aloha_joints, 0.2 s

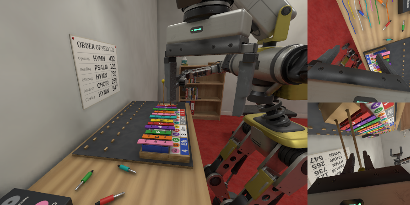R joints 108 112 -121 120 -32 38 -80, 379 -324 177, 63 71 -31, -75 67 0, 25. L joints 120 62 -98 94 -74 107 -102, 425 343 284, 0 0 -100, 70 -71 0, 110. Torso joints 372. Base. Camera 508 571 351, -1 -96 -29, -100 2 -3
[2.092, 1.090, -1.708, 1.642, -1.300, 1.876, -1.781, 1.00, 1.893, 1.950, -2.105, 2.091, -0.551, 0.659, -1.395, 0.23, 0.372, 0.000, 0.000, 0.000]

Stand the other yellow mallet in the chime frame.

[2.092, 1.090, -1.708, 1.642, -1.300, 1.876, -1.782, 1.00, 1.896, 1.950, -2.109, 2.090, -0.546, 0.659, -1.398, 0.26, 0.372, 0.000, 0.000, 0.000]
